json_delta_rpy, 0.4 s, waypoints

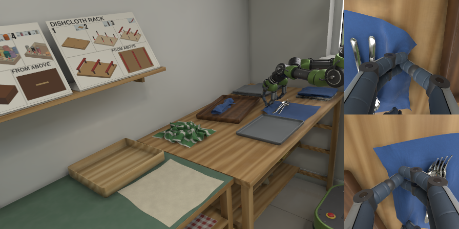R 572 -77 48, 13 -1 -99, -99 0 -13, 0, tips 0 -5 145, 12 4 147, -12 4 146. L 572 60 47, 13 1 -99, 99 0 13, 0, tips 0 6 145, 12 0 146, -12 -5 147. Base. Camera -188 1542 635, 70 -63 -35, -70 -71 -12

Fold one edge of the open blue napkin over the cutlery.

{"right": {"position": {"x": 8.6, "y": 1.1, "z": -9.7}, "rotation": {"roll": 0.2, "pitch": 4.0, "yaw": 0.0}, "grip": 0.21, "thumb": {"thumb_x": 0.0, "thumb_y": -16.9, "thumb_z": 0.4}, "index": {"index_x": 0.0, "index_y": 16.8, "index_z": -0.1}, "middle": {"middle_x": 0.0, "middle_y": 16.8, "middle_z": 0.1}}, "left": {"thumb": {"thumb_x": 0.0, "thumb_y": -16.0, "thumb_z": -8.2}, "index": {"index_x": 0.0, "index_y": 10.0, "index_z": -5.1}, "middle": {"middle_x": 0.0, "middle_y": 14.3, "middle_z": -6.9}}, "base": {"forward": 0.2, "left": 0.0, "turn_left": 0.0}}
